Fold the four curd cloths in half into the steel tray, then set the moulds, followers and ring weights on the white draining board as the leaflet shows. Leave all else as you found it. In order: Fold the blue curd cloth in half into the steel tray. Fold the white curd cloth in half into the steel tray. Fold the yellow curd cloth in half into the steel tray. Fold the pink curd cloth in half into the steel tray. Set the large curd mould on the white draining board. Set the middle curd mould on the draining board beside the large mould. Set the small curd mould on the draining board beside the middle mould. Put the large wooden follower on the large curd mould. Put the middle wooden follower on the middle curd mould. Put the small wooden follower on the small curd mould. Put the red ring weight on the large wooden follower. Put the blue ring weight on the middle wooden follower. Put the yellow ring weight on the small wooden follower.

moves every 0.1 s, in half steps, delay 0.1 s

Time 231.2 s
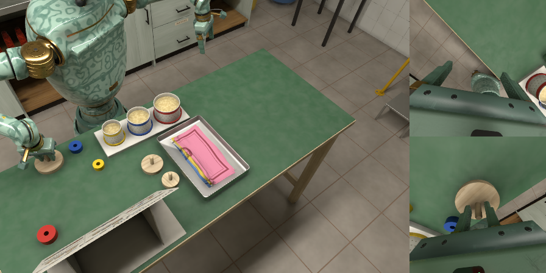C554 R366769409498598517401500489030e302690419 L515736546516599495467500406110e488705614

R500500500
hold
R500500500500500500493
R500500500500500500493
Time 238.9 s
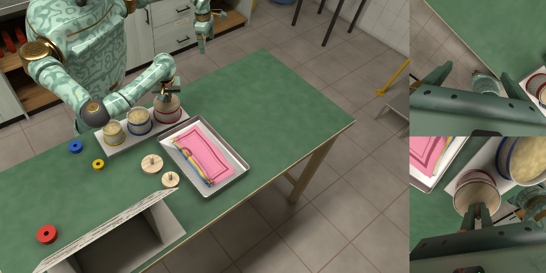C554 R473751474498598518401500489014e422708415 L515736546516599495467500406110e488705614

hold
R498500501500500500527
hold
hold
R499498498
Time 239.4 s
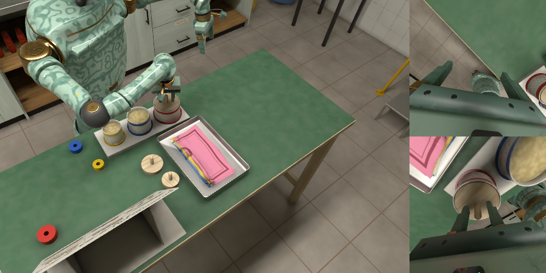C554 R473751474498598518401500489041e422708415 L515736546516599495467500406110e488705614

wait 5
R498500501
hold
hold
R498498501
hold
hold
R498488501
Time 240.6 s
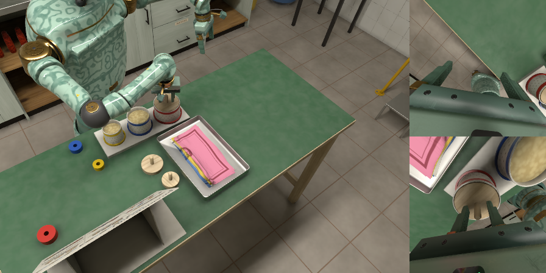C554 R473751474498598518401500489041e422708415 L515736546516599495467500406110e488705614

R499478498498500499500
R500470494
R501470487498498501500
R503472472
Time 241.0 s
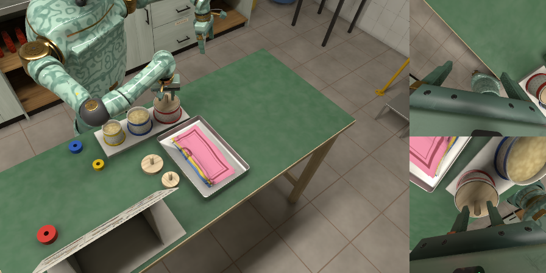C554 R473747473498599516401500489041e422705414 L515736546516599495467500406110e488705614

R505476457498496499500
R504484447498496499500
R500494442496496499500
R497500437494494500500
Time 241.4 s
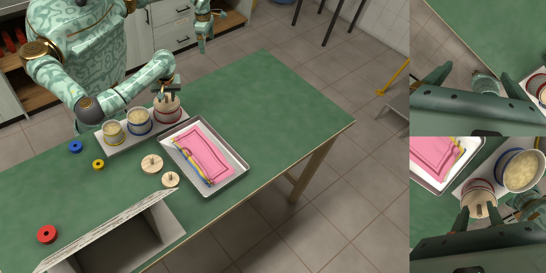C554 R474742464498599515401500486041e418700410 L515736546516599495467500406110e488705614

R495502431494494500503
R491502430494494500500
R488504427494496500500
R487504425494494500500e463498471
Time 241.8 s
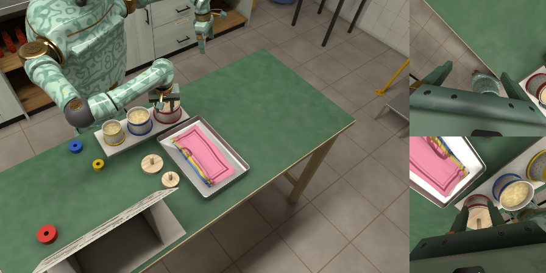C554 R472743449498599510402500482044e412697404 L515736546516599495467500406110e488705614

R486506425493494498500
R486508425493494498500
R484512428493494498503
R483516430494494500500
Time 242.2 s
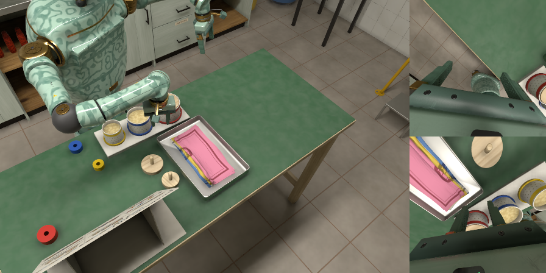C554 R470744435499600507402500478044e406697400 L515736545516599495467500406110e488705614

R481520433494494500500
R483522438494494500500
R483524445496494499500
R485522452496496499500
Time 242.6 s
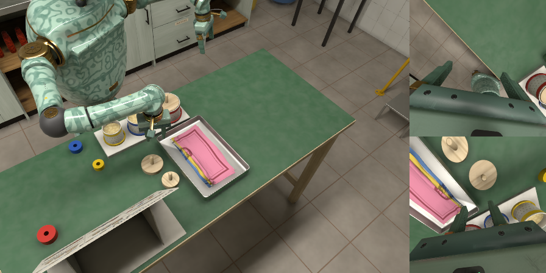C554 R467748421499600502403500474047e398697396 L515736546516599495467500406110e488705614

R486522456496496499500
R488524466
R492526471
R492526477
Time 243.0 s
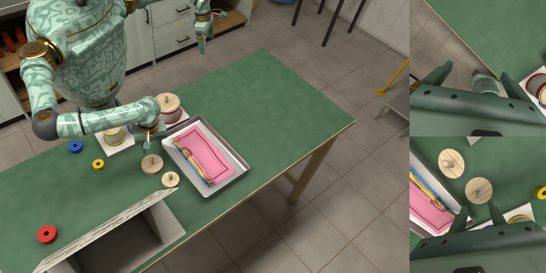C554 R464754411500600500404500471047e393700393 L515736546516599495467500406110e488705614

R493520483
R495512491
hold
hold
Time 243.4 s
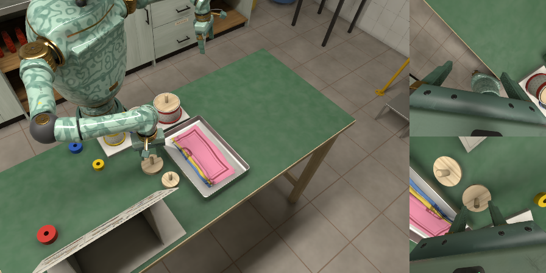C554 R463758408500600500404500471047e392701393 L515736546516599495467500406110e488705614

hold
R501506502499500498496
R501514502499500498492
R501524502
R501528502500500500496
